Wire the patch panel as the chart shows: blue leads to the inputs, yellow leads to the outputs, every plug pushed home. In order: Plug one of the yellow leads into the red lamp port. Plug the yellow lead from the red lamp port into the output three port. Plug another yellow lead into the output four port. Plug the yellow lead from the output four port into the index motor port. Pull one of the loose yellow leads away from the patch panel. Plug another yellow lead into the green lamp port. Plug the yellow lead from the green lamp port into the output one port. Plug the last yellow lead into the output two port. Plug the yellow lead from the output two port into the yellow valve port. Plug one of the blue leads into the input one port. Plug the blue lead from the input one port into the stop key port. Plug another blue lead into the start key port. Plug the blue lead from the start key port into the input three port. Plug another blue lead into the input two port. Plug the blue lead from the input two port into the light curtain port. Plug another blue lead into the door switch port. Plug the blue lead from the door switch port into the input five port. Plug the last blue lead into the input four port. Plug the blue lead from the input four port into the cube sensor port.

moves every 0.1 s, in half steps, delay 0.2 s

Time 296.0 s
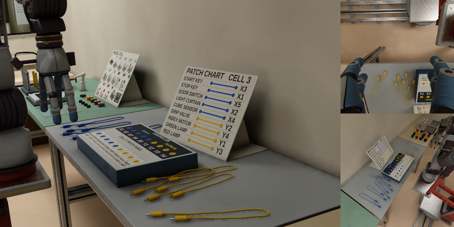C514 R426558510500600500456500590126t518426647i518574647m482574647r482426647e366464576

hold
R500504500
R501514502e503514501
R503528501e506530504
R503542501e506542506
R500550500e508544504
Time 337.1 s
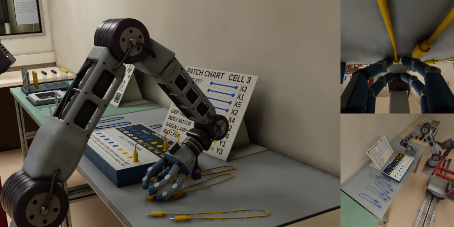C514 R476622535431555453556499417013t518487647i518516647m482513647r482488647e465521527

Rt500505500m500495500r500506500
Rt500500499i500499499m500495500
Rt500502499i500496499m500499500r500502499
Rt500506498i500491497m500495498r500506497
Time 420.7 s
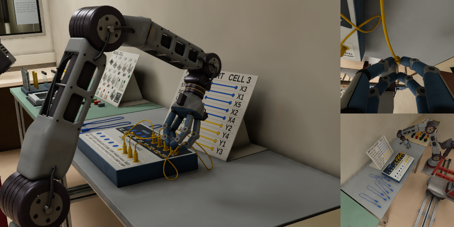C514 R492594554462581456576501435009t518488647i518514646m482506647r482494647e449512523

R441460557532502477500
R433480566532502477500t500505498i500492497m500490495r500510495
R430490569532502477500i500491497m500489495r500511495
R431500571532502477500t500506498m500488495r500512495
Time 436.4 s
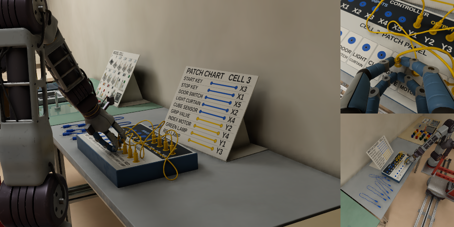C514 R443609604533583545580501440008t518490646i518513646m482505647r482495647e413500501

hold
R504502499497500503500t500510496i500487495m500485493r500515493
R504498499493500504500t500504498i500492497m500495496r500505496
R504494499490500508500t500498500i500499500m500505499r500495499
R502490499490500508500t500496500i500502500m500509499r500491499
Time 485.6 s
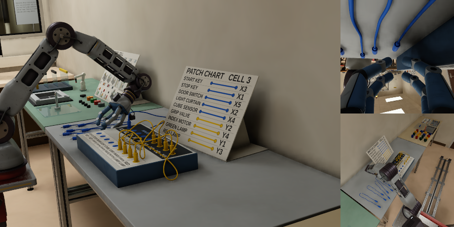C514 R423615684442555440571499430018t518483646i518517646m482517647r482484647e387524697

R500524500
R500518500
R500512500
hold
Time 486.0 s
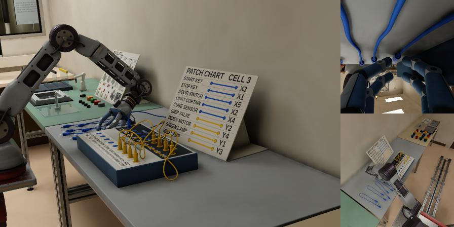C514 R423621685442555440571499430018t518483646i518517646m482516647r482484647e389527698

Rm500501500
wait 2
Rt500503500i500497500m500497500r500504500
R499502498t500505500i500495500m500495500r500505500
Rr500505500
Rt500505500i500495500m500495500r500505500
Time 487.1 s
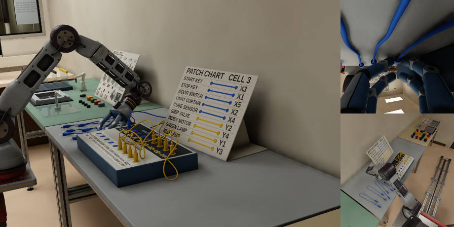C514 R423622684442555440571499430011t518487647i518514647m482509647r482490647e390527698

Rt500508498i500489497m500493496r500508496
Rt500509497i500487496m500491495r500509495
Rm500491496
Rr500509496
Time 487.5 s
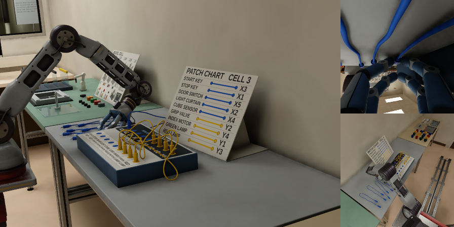C514 R422622684442555440571499430009t518488647i518513646m482506646r482494646e390527698

R500500500t500509496
R498490501501500497500
R497478499503500495500t500508497i500491497m500493497r500507497
R497464499506502487500t500505498i500494498m500496498r500504498
R497454497510504480500m500497499r500503499
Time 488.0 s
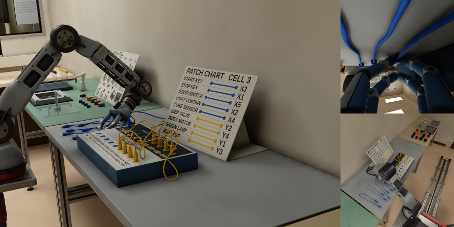C514 R422622684442556441571499430008t518489647i518513647m482506646r482494646e389527698

R494442496517506474500t500504498i500494498
R492436496519506468500
R492430496520506466500
R492430496520506466500
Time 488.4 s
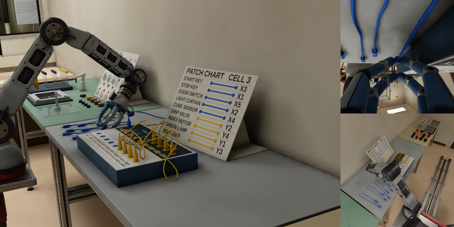C514 R422611684450570448568494427009t518488647i518513647m482507646r482494646e375515691

R492432496521506468500
R494434496519506467500
R495434491519506467500
R494436483520506466500
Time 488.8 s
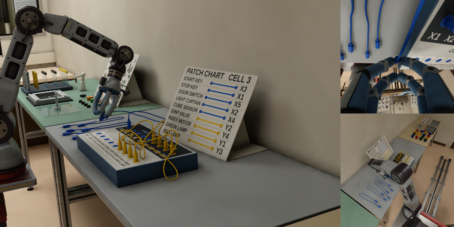C514 R421599684465585459564490424009t518488647i518513647m482507646r482494646e360507686

R498444469521506468500
R501452458520506466500
R503464446519506467500
R503474438519506467500
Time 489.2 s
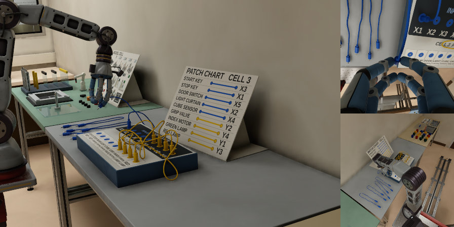C514 R420586680486595474558486419009t518488647i518513647m482507646r482494646e341501679

R507490432519506467500
R507496430520506466500
R507508432520506466500t501506498i499493498m500495498r500505498
R506518435519506467500i499492497m500494497r500506497
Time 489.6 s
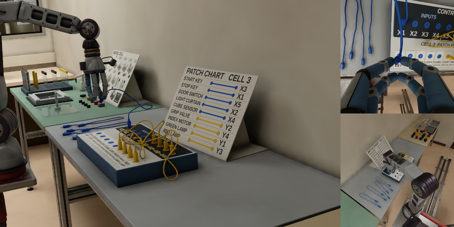C514 R422581669508599488550485415009t518488647i518513647m482507646r482494646e325499675

R507536443519506467500t500507498i499491497m500493497r500507497
R503552453519506467500t500508497i499489496m500492496r500508496
R501566466520506466500t500509496i499488495m500491496r500509496
R499570479519506467500i499488495
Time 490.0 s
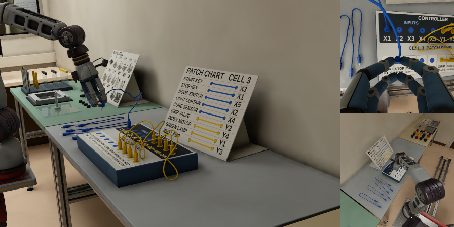C514 R425585656531595501543487411009t519489647i518513647m482506646r482494646e317499676

R498564488513506475500i499489495
R498554494509504482500i499489496
R499540498t500507497i499490496m500493497r500507497
R498528501t500504498i499494498m500496499r500504498
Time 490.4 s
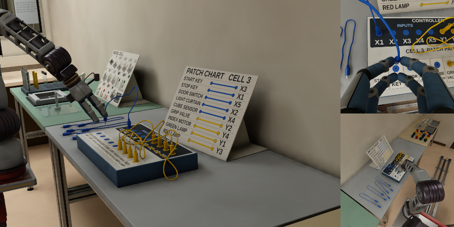C514 R426598651551585511537490408008t518489647i518513647m482506645r482494646e317499677

R499514503i499495498m500497499r500503499
hold
Ri499495498
Ri499494498
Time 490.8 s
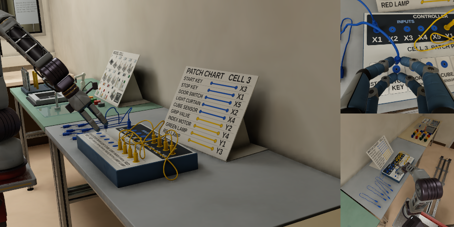C514 R425604650555583513536490407009t518488647i518513647m482507646r482494646e320499676

hold
hold
hold
hold
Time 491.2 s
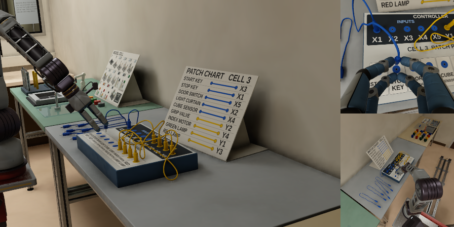C514 R426604650555583513536490407009t518489647i518513647m482506646r482494646e320499676

hold
hold
hold
hold
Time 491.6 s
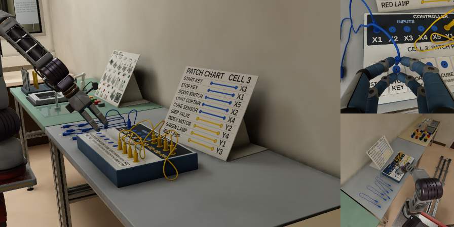C514 R426604650555583513536490407009t518489647i518513647m482506646r482494646e320499676

hold
hold
R495502497499502503500
R489504493497502505500
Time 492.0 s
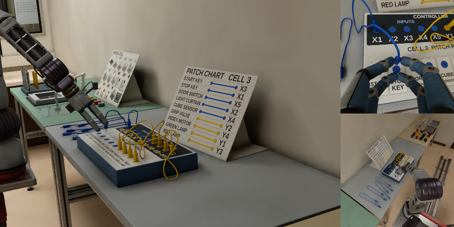C514 R426604650555583513536490407009t518489647i518513647m482506646r482494646e320499676

R485504494496502506500
R488504496496502506500
R493508498
R497512499
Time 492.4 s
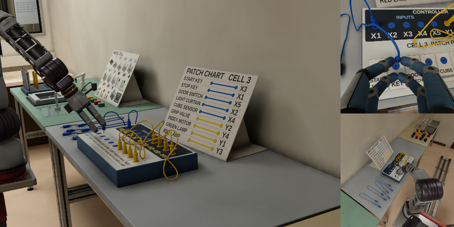C514 R423605649552585510535489407009t518489647i518513647m482506646r482494646e320499676

R497512499
R500512500
R500512500
R500512500
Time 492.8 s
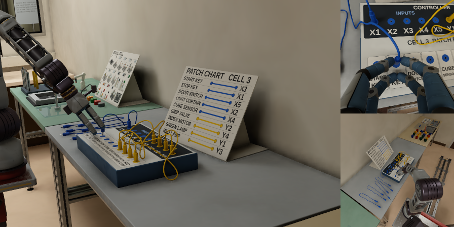C514 R423607649551585509535489407009t518489647i518513647m482506646r482494646e320499676

R500508500
R500508500
Rt500505499i500492498m500495498r500505498
Rt500505498i500491497m500494497r500506497
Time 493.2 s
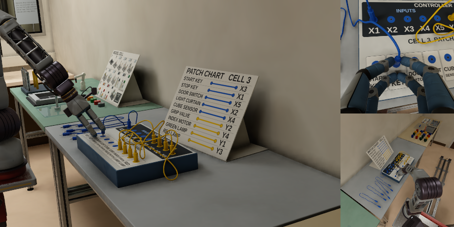C514 R423609649552585509535489407009t519489646i518514647m482506646r482494646e321499675

Rt500504499i500492498m500495498r500505498
Rt500505498i500491496m500494497r500506497
Rt500506498i500490496m500493497r500507497
Ri500489496m500492497r500508497
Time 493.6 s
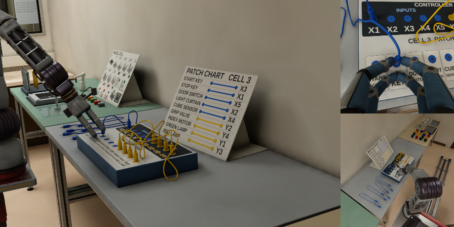C514 R423609649552585509535489407008t519489646i518513647m482506646r482494646e322499675

Rt500505498i500491497m500494497r500507497
R502500499503498503500t500502499i500497499m500498499r500502499
R501498497505496509500t500499500i500501500m500501500r500499500
R501494497508494510500
R501490497508494510500t500499500i500501500m500501500r500499500
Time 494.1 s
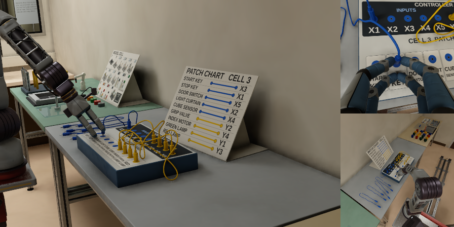C514 R423609649551585510535490407009t519489646i518513647m482506646r482494646e322499675

R503482495508494510500m500501500r500499500
R501480496505494509500t500498500i500502500m500503500r500497500
R499486498504496505500m500502500
R500494500i500501500
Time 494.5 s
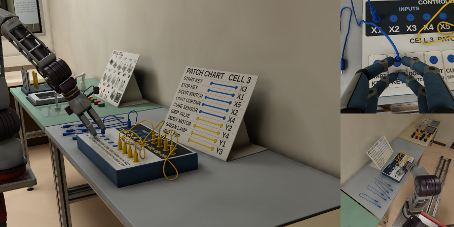C514 R423607649544588517540498408012t519487647i518515647m482508646r482492646e325499673

Ri500499500m500504500r500496500
Ri500498500
Rt499502500i500498500m500499501r500501501
R503500503t499505500i500495500m500497501r500504501
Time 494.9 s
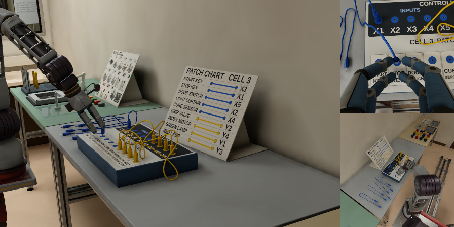C514 R423605648542589519541500409015t519486647i518516647m482510646r482489646e325499673

R506500504t500505500i500494500m500496500
Rt500505500i500494500m500494500r500506500
R503500501t500501500i500497500m500495500r500506500
Rt500503499i500496498m500498499r500504498
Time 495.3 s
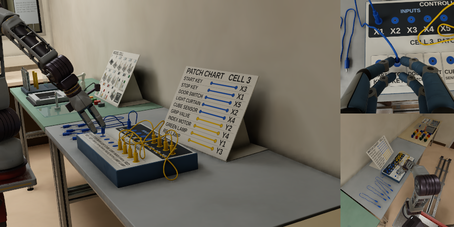C514 R423605649542589519541500409007t518490647i518512647m482510647r482490647e325499673

R501502502t500507497i500489495m500493496r500508495
R498504501i500490496
R497506499t500508497i500490496m500492496r500508496
R497510497t500507497r500508497
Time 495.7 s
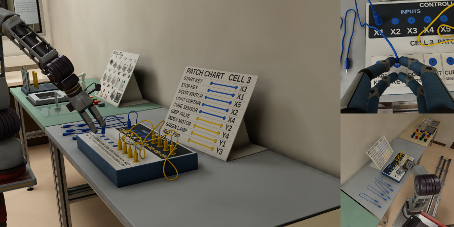C514 R423605649542589519541500409004t518491647i518510647m482507646r482494646e325499673

R497516497m500493497
R497520499
R497522499
R497526499
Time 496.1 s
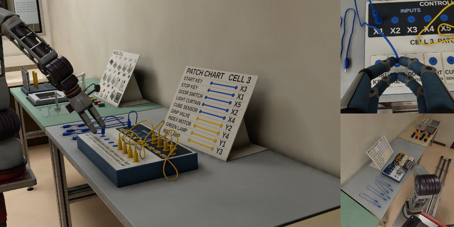C514 R423606649542589519541500409003t519491646i518510646m482506646r482494646e326499673

R498528501
hold
R500518500
hold
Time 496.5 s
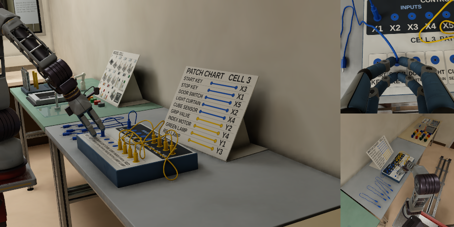C514 R422608648543588519541500409003t519491646i518509646m482506646r482495646e327499672

hold
R501512502t499506498i500492497m500494497r500506497
R501508502t499500499i500498499m500501499r500499499
R503504501t499494500i500505500m500508500r500491500
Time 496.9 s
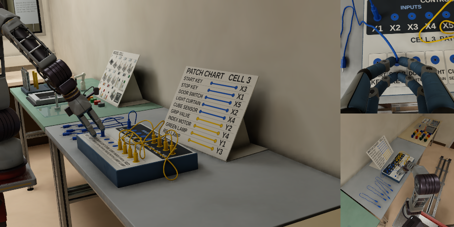C514 R422608648543588519541500409003t519491646i518509646m482506646r482494646e327499672

R502500499t500492501i500507501m500510501r500489501
R500498500t500492501i500508501r500491501
R500494500t500496501i500505501
R499486498t500499500i500501500
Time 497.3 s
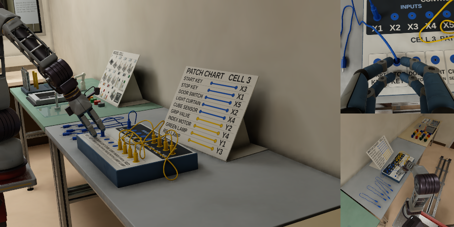C514 R422608648542589519541500409014t518485646i518514646m482514646r482486646e327499672

R497476499499500503500t500501500
R495464497496500508500
R496454499492500515500
R496442501489500525500
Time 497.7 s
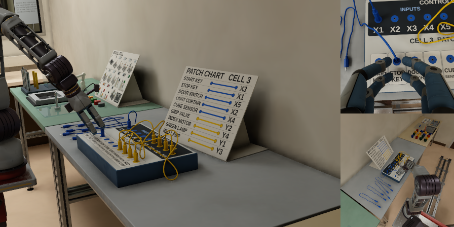C514 R422604648541589518541500409019t518483647i518517646m482517647r482483647e325499673

R494436506487500532500
R489436518484500535500
R487444532484500535500
R486456547484500535500
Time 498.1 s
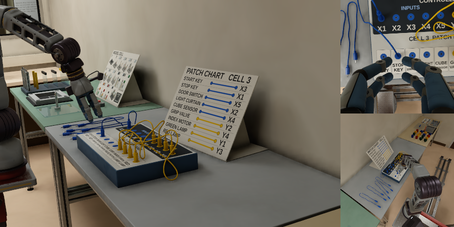C514 R420593649524596511541500409018t518483647i518517646m482517647r482483647e323499675

R485470556484500535500
R484482562484500535500
R487490563484500535500
R490498566484500535500
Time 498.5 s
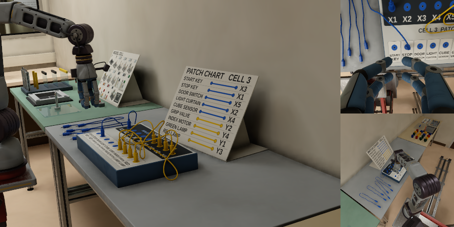C514 R416584658500600498541499409018t518483647i518517646m482517647r482483647e325499674

R488502567486500534500
R488506565486500534500
R490506564486500534500
R491516562484500535500
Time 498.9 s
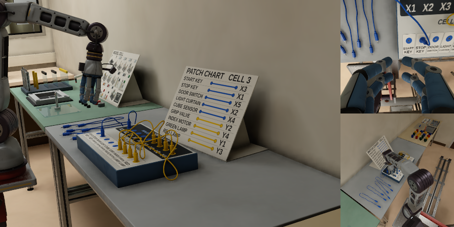C514 R412584672476596487542498409018t518483647i518517646m482517647r482483647e335500675

R491526558484500535500
R493540551486500534500
R497550541487500536500
R499558530487500536500
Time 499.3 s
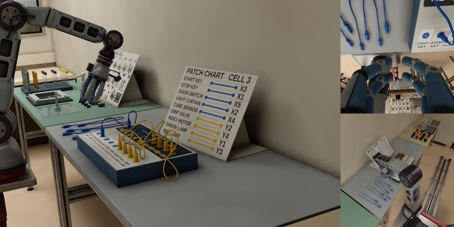C514 R410587684454585476543498410018t518483647i518517646m482517647r482483647e349503680

R503562522484500535500
R505564515483500533500
R506564511485500532500
R502558506491500524500
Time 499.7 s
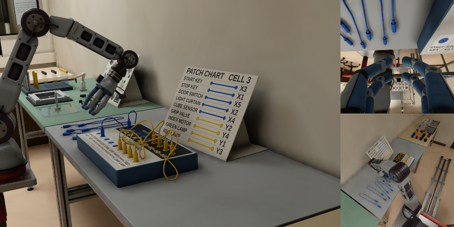C514 R409599689434568467543498410018t518483647i518517646m482517647r482483647e367510687

R501548502494500513500
R500526500497500505500
R502510499
hold
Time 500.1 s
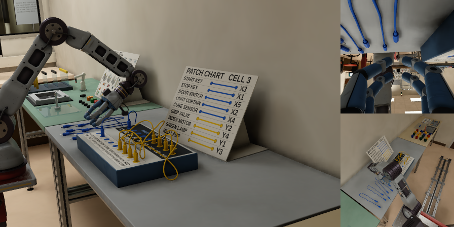C514 R409609690425555463544498410018t518483647i518517646m482517647r482483647e382520692

R500500500
R500502500
R500512500
R500524500
R500534500500498500500
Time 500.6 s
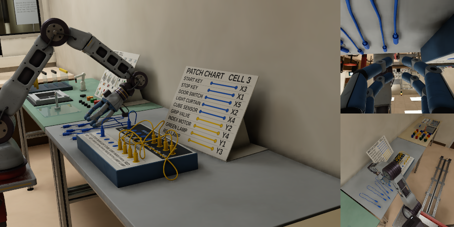C514 R410610690425555463544499410018t518483647i518517646m482517647r482483647e383520692

R500542500
R500542500
R500536500
R500524500
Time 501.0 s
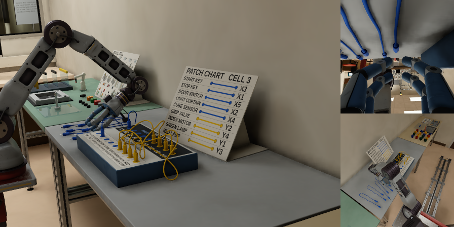C514 R410616690425555462544499410018t518483647i518517646m482517647r482483647e386523693

R500516500
hold
hold
hold
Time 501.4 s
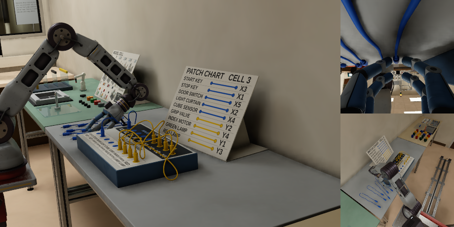C514 R410622690425555462544499410018t518483647i518517646m482517647r482483647e388525694

Rt500503500i500497500m500497500r500504500
Rt500505500i500495500m500495500r500505500
Rt500505500m500495500r500505500
Rt500505500i500495500m500495500r500505500
Rt500500499i500499500m500495500r500505500
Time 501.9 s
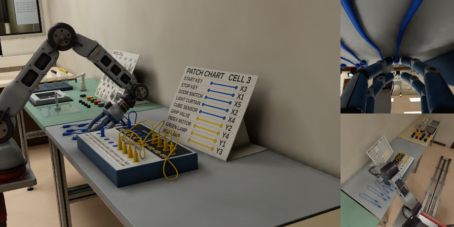C514 R410622690425555462544499410013t518486647i518515646m482514647r482486647e388525694

Rm500495500r500505500
Rm500495500r500506500
Rt500502500i500496499m500498499r500502499
Rt500506499i500491497m500494497r500506497
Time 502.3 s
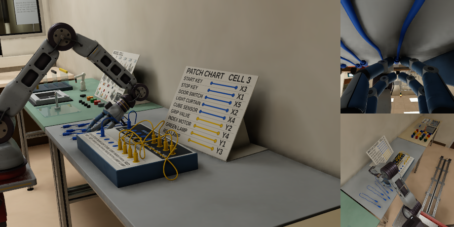C514 R410622690425555462544499410011t518487646i518513647m482509647r482492647e388525694

Rt500509497i500488495m500490494r500509494
Rt500507497i500491496m500492496r500507496
Rt500504498i500494498m500497498r500503498
Ri500495498m500498499r500503499
